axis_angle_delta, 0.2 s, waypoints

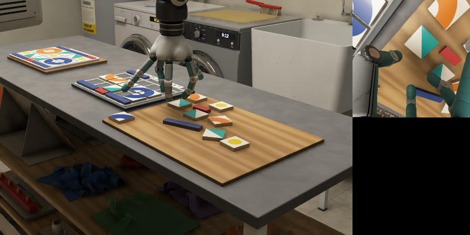R 527 -155 63, 1 1 -100, -47 -89 -1, 58, tips 0 -37 147, 112 -37 129, 21 30 147, -22 30 147, -113 -37 129. Base. Camera -452 -782 436, 79 49 -36, 53 -85 1

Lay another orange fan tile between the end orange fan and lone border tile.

position: -0.4 -5.0 -0.2; rotation: -0.14 0.05 -0.99 3.5; gripper: 5.8; index: 0.0 0.0 0.0; middle: 0.0 0.0 0.0; ring: 0.0 0.0 0.0; little: 0.1 0.0 0.0
base: 0.0 0.0 0.0
